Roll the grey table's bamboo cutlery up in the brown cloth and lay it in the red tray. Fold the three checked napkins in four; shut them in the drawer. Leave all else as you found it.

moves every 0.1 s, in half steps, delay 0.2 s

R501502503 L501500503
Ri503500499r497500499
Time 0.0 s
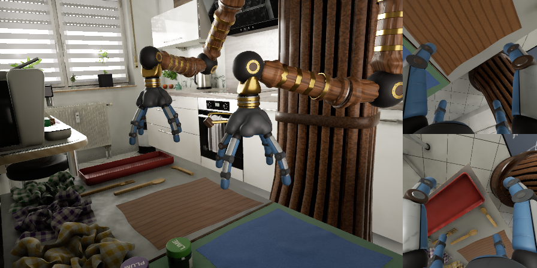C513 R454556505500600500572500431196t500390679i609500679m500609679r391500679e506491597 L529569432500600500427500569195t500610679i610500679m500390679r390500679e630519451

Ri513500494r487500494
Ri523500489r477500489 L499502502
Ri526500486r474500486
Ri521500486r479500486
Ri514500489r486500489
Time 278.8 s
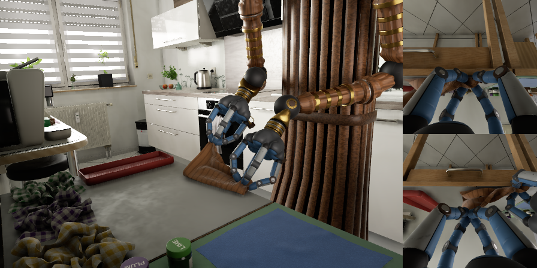C513 R508558477443571458502450413008t500485676i507498673m500513674r490501674e570508611 L526581440443571458582550473020t500522674i519500672m500482672r483500671e667510491

Lt500497500i497500500m500504499r504500500
Lt500497499i496500499m500505498r504500499
Lt500497499i496500499r504500499
Lt500497499i496500499m500505498r504500499
L501502504t500497499
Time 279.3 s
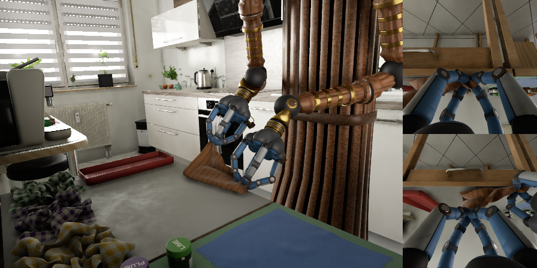C513 R508558477443571458502450413008t500485676i507498673m500513674r490501674e570508611 L526581440443571458582550473015t500519674i515500672m500484672r486500672e667510491

Lt500496499m500506498
Li496500498r504499498
Lr504499498
Lt500496498i496500498m500507497r505499498
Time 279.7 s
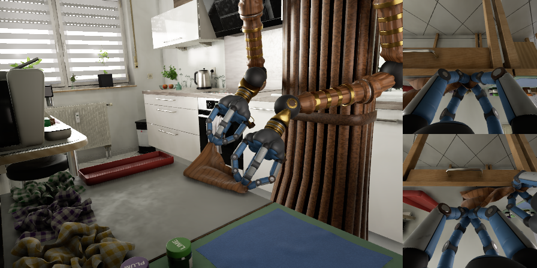C513 R508558477443571458502450413008t500485676i507498673m500513674r490501674e570508611 L526581440443571458582550473014t500518674i514500672m500484673r487501672e667510491

L502502502
hold
L501502504t500496499r505500498
L501502504
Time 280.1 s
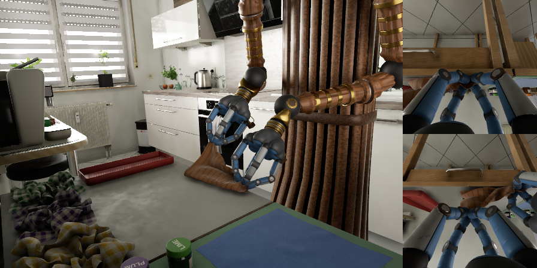C513 R508558477443571458502450413008t500485676i507498673m500513674r490501674e570508611 L526581440443571458582550473012t500517674i514501672m501485674r488500672e667509491

Li495499498
L501502504t500495498m499508496r506500497
L503502505i495499498
Li495499498
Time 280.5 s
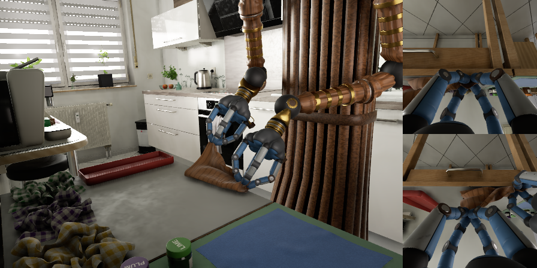C513 R508558477443571458502450413008t500485676i507498673m500513674r490501674e570508611 L527581440443571458582550473011t500516675i513501672m501485674r488500673e667509491

Li494499498m500509496r507500497
hold
Lt500495497
Lt500494497m500510495r508500496
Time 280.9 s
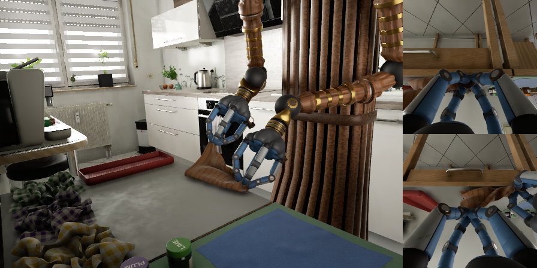C513 R508558477443571458502450413008t500485676i507498673m500513674r490501674e570508611 L527581441443571458582550473011t500516676i512500673m500485675r488500674e668509491

L501502504
Li494499496
hold
hold
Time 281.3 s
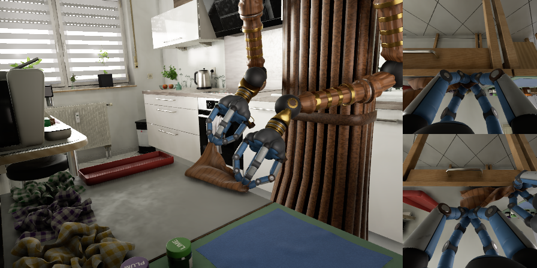C513 R508558477443571458502450413008t500485676i507498673m500513674r490501674e570508611 L527581441443571458582550473011t500516676i512501674m500486675r488500674e668509491

R498502502 L500498502i493499497
R496502501 L498494500
R494502501 L498490500
R490502498 L498484500t500493497
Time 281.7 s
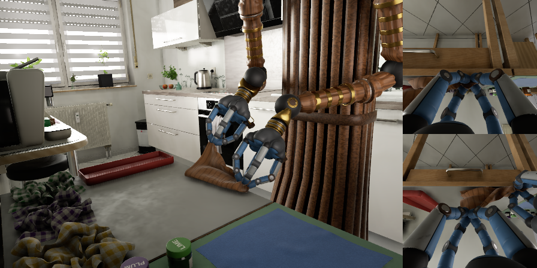C513 R507558477443571458502450413008t500485676i507498673m500513674r490501674e570508611 L527581441443571458582550473011t500516676i512501674m500486675r488500674e668509491

R488504498 L496480499
R488504498 L494480499i493499496
R486504497 L497480497m500511494r509500495
R487504495 L497478497t500493496
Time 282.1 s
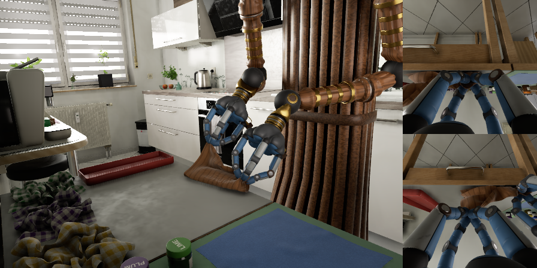C513 R505558476443571458502450413008t500485676i507498673m500513674r490501674e570509609 L526577440443571458582550473010t500516676i512501674m500485675r488500674e668509491

R488502498 L496480499
R490502500 L496484499
R494502501 L498488502
R496502499 L500492502
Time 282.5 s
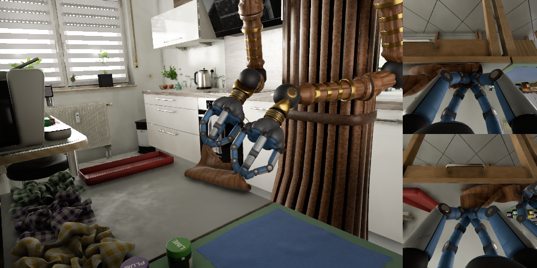C513 R502559475443571458502450413008t500485676i507498673m500513674r490501674e569510608 L525572439443571458582550473010t500516676i512501674m500486675r488500674e668510490

hold
hold
hold
hold
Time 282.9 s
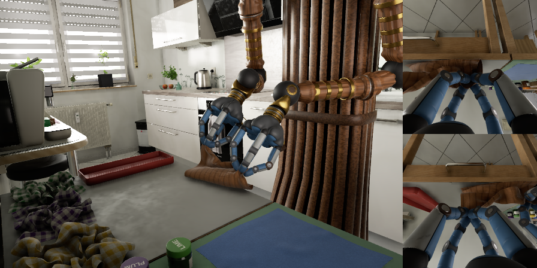C513 R501559474443571458502450413008t500485676i507498673m500513674r490501674e569510607 L525570438443571458582550473010t500516676i512501674m500486675r488500674e667510490

R498500502 L498498500
R492498498500500498500 L495496497500500498500
R487498493501500496500 L491492494503500497500
R484496490503500497500 L490490492503500497500
R479494492503502495500 L486488487503500495500
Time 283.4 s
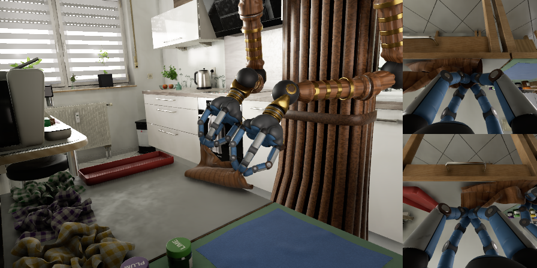C513 R500558473444572458502451413008t500485676i507498673m500513674r490501674e568511605 L524569437444572459583549473010t500516676i512501674m500486675r488500674e666510489

R478492489503502495500 L484486486503500495500
R478494489503500495500 L484486486505500495500
R476494489503500495500 L484488486505500495500
R476492489504500493500 L483486486503500495500
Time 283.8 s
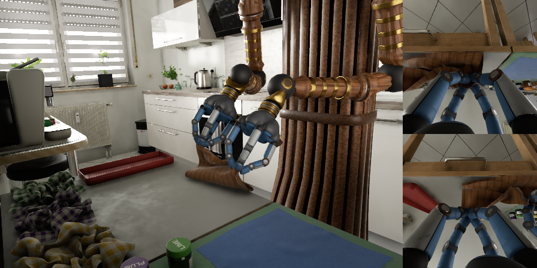C513 R496557471446575460499453412008t500485676i507498673m500513674r490501674e567513600 L521567434446575460584547475010t500516676i512501674m500486675r488500674e662512487

R478492489504500493500 L483486484504500493500
R475492491505500495500 L483488484504500493500
R476492489505500495500 L483488484504500493500
R478492489506500493500 L483488484506500493500
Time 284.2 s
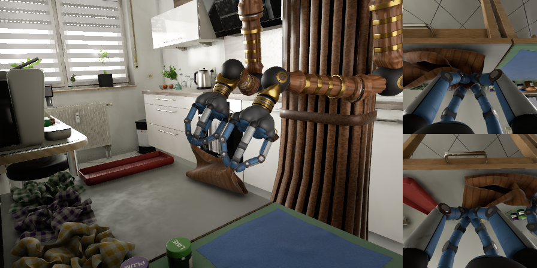C513 R490555468450578463497456410008t500485676i507498673m500513674r490501674e564516593 L517564430450578463587544476010t500516676i512501674m500486675r488500674e655515483

R475492491506500493500 L481488484506500493500
R475492491504500493500 L481490484505500495500
R478492489504500493500 L479490485503500495500
R477492491505500495500 L481488486504500493500
